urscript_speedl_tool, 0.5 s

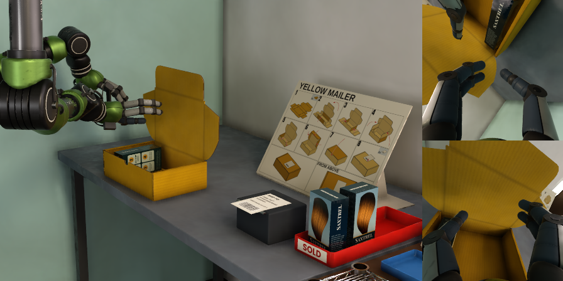R -171 406 1743, 87 15 47, 48 -50 -72, 89, tips 0 -53 145, 12 52 147, -12 53 147. L -271 418 1864, 70 71 3, -64 61 47, 26, tips 0 22 145, 12 -21 147, -12 -21 147. Base. Camera 1398, 0 27 96, 100 0 0

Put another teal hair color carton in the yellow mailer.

speedl(in_tool([0.016, 0.130, 0.028, -0.33, 0.39, -1.21]), a=5) # right
rq_move(75) # right
set_thumb([0.000, 0.000, 0.000]) # right
set_index([0.000, 0.000, 0.000]) # right
set_middle([0.000, 0.000, 0.000]) # right
speedl(in_tool([0.000, 0.000, 0.000, 0.00, 0.00, 0.00]), a=5) # left
rq_move(204) # left
set_thumb([0.000, 0.000, 0.000]) # left
set_index([0.000, 0.000, 0.000]) # left
set_middle([0.000, 0.000, 0.000]) # left
set_base([0.000, 0.000, 0.000])
